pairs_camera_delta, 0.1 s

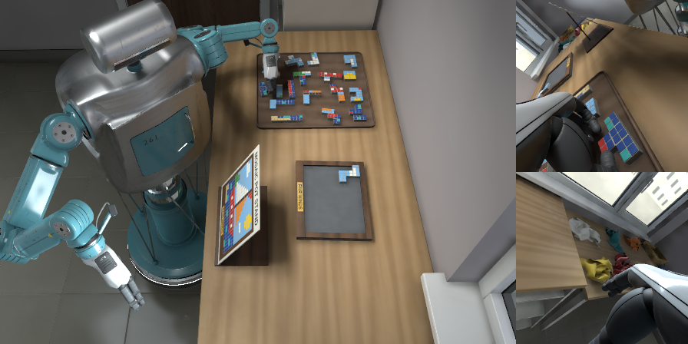R -316 271 1124, 2 58 82, 65 62 -45, 96, tips 15 -12 123, 21 106 124, 4 106 125. L 43 -320 1794, 2 58 82, -15 -81 57, 17, tips 16 -24 106, 17 -70 107, 6 -44 74. Base. Camera 1299, -2 -58 -82

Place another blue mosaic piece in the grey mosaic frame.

R: position x=+0 y=+0 z=+0 | L: position x=+1 y=+6 z=+6 grip=+1 thumb thumb_x=+1 thumb_y=+1 thumb_z=+0 index index_x=+0 index_y=+0 index_z=+0 middle middle_x=+0 middle_y=+0 middle_z=+0 | base forward=+0 left=+0 turn_left=+0.0
